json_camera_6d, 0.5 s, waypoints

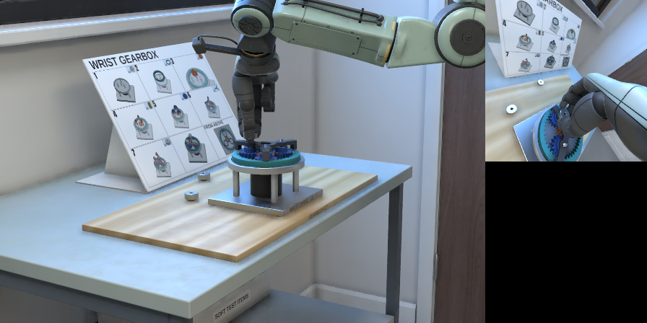R 13 -59 1517, 3 97 25, 4 -25 97, 21, tips 19 36 148, 31 75 149, 7 75 150, -14 51 67. Camera 451, -2 -97 -24
{"arm": {"position": [0.013, -0.059, 1.517], "rotation": [-0.999, 0.017, 0.048, 0.042, -0.252, 0.967], "gripper": 0.021, "thumb": [0.019, 0.036, 0.148], "index": [0.031, 0.075, 0.149], "middle": [0.007, 0.075, 0.150], "ring": [-0.014, 0.051, 0.067]}}

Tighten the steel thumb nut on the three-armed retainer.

{"arm": {"position": [0.014, -0.059, 1.517], "rotation": [-0.774, 0.166, -0.611, -0.633, -0.189, 0.751], "gripper": 0.028, "thumb": [0.019, 0.033, 0.148], "index": [0.031, 0.079, 0.149], "middle": [0.007, 0.079, 0.149], "ring": [-0.014, 0.050, 0.073]}}
